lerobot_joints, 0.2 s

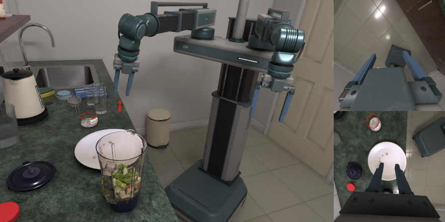R joints -14 144 154 -15 -94 -40, 726 -71 1153, -2 -27 -96, -80 58 -15, 33. L joints 25 31 64 0 -90 -1, 501 378 1144, 0 0 -100, 41 -91 0, 80. Torso joints 894. Camera 1231 541 1471, -70 -55 -44, -64 77 6
{"right_j1.pos": -13.5, "right_j2.pos": 144.1, "right_j3.pos": 153.7, "right_j4.pos": -15.1, "right_j5.pos": -94.5, "right_j6.pos": -40.3, "right_grip.pos": 41, "left_j1.pos": 24.9, "left_j2.pos": 30.6, "left_j3.pos": 64.2, "left_j4.pos": 0.2, "left_j5.pos": -90.0, "left_j6.pos": -0.7, "left_grip.pos": 100, "t1.pos": 893.7}

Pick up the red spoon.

{"right_j1.pos": -11.4, "right_j2.pos": 130.1, "right_j3.pos": 139.6, "right_j4.pos": -17.9, "right_j5.pos": -96.9, "right_j6.pos": -43.7, "right_grip.pos": 41, "left_j1.pos": 24.9, "left_j2.pos": 30.6, "left_j3.pos": 64.1, "left_j4.pos": 0.2, "left_j5.pos": -90.0, "left_j6.pos": -0.7, "left_grip.pos": 100, "t1.pos": 893.7}
